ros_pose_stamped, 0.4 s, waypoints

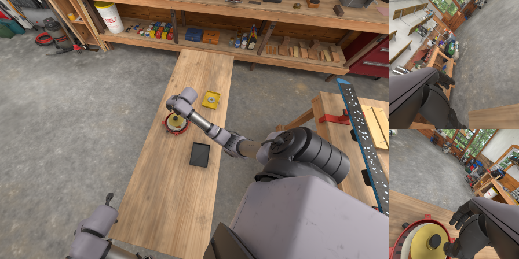R 542 -346 153, 0 0 -100, 100 0 0, 36, tips 15 21 124, 23 72 125, 5 72 125, -11 40 66, -27 38 60. L 451 295 165, -10 21 -97, -69 -72 -9, 96, tips 15 12 123, 26 -105 124, 5 -106 125, -16 -106 122, -40 -102 103. Base. Camera 193 -50 843, 23 -34 -91, -83 -55 0
right_pose: {position: {x: 0.5421, y: -0.3464, z: 0.1529}, orientation: {x: -0.707, y: -0.707, z: 0.000, w: 0.001}}
right_gripper: {position: 0.0356}
right_thumb: {thumb_x: 0.0148, thumb_y: 0.0215, thumb_z: 0.1240}
right_index: {index_x: 0.0227, index_y: 0.0720, index_z: 0.1255}
right_middle: {middle_x: 0.0050, middle_y: 0.0722, middle_z: 0.1250}
right_ring: {ring_x: -0.0113, ring_y: 0.0398, ring_z: 0.0660}
right_little: {little_x: -0.0271, little_y: 0.0377, little_z: 0.0597}
left_pose: {position: {x: 0.4506, y: 0.2949, z: 0.1651}, orientation: {x: -0.923, y: 0.367, z: 0.085, w: 0.080}}
left_gripper: {position: 0.0960}
left_thumb: {thumb_x: 0.0150, thumb_y: 0.0120, thumb_z: 0.1231}
left_index: {index_x: 0.0259, index_y: -0.1054, index_z: 0.1244}
left_middle: {middle_x: 0.0050, middle_y: -0.1062, middle_z: 0.1253}
left_ring: {ring_x: -0.0161, ring_y: -0.1063, ring_z: 0.1217}
left_little: {little_x: -0.0397, little_y: -0.1020, little_z: 0.1032}
base: {forward: 0.0000, left: 0.0000, turn_left: 0.000}

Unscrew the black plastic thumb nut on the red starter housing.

right_pose: {position: {x: 0.5426, y: -0.3464, z: 0.1476}, orientation: {x: -0.707, y: -0.707, z: 0.000, w: 0.000}}
right_gripper: {position: 0.0359}
right_thumb: {thumb_x: 0.0147, thumb_y: 0.0213, thumb_z: 0.1240}
right_index: {index_x: 0.0224, index_y: 0.0722, index_z: 0.1255}
right_middle: {middle_x: 0.0050, middle_y: 0.0724, middle_z: 0.1251}
right_ring: {ring_x: -0.0113, ring_y: 0.0399, ring_z: 0.0660}
right_little: {little_x: -0.0271, little_y: 0.0379, little_z: 0.0595}
left_pose: {position: {x: 0.4511, y: 0.2951, z: 0.1590}, orientation: {x: -0.923, y: 0.367, z: 0.084, w: 0.080}}
